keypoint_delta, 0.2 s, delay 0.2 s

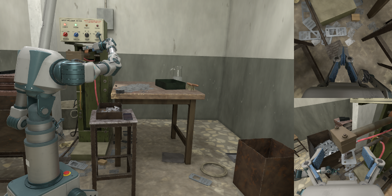R -464 -20 1611, -89 20 41, 43 6 90, 96. L -690 711 1590, 27 82 50, 91 -5 -41, 0. Base. Camera 1106, 1 22 98, 100 -3 0

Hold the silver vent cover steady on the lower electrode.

R500539500500500500500502500 L499540499501501499502501500 B500500500
